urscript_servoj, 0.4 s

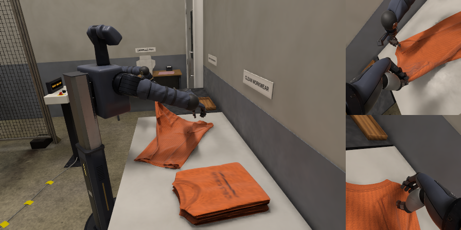R joints 64 32 -78 84 -147 71 -104, 649 -169 907, 1 4 -100, 95 -30 0, 36, tips 15 21 124, 21 73 125, 4 72 125, -12 72 122, -28 75 109. L joints 84 42 -86 119 73 -67 28, 452 64 1042, -9 11 -99, -62 78 14, 0, tips 14 -39 125, 22 -50 125, 5 -51 126, -13 -47 121, -28 -49 110. Torso joints 761. Base. Camera -505 -1146 1499, 63 69 -36, 72 -69 -5
servoj([1.1128, 0.5607, -1.3656, 1.4618, -2.5596, 1.2444, -1.8140]) # right
rq_move(158) # right
set_thumb([0.015, 0.021, 0.124]) # right
set_index([0.021, 0.073, 0.125]) # right
set_middle([0.004, 0.072, 0.125]) # right
set_ring([-0.012, 0.072, 0.122]) # right
set_little([-0.028, 0.075, 0.109]) # right
servoj([1.4705, 0.7324, -1.4931, 2.0834, 1.2798, -1.1628, 0.4891]) # left
rq_move(255) # left
set_thumb([0.014, -0.039, 0.125]) # left
set_index([0.022, -0.050, 0.125]) # left
set_middle([0.005, -0.051, 0.126]) # left
set_ring([-0.013, -0.047, 0.121]) # left
set_little([-0.028, -0.049, 0.110]) # left
set_torso([0.761])
set_base([0.000, 0.000, 0.0000])

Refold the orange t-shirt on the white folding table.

servoj([1.1076, 0.5450, -1.3671, 1.4599, -2.5744, 1.2690, -1.7785]) # right
rq_move(157) # right
set_middle([0.004, 0.073, 0.125]) # right
set_ring([-0.012, 0.073, 0.122]) # right
set_little([-0.028, 0.074, 0.110]) # right
set_thumb([0.019, -0.072, 0.110]) # left
set_index([0.019, -0.032, 0.118]) # left
set_middle([0.005, -0.040, 0.120]) # left
set_little([-0.028, -0.050, 0.110]) # left
set_base([0.000, 0.000, -0.0003])
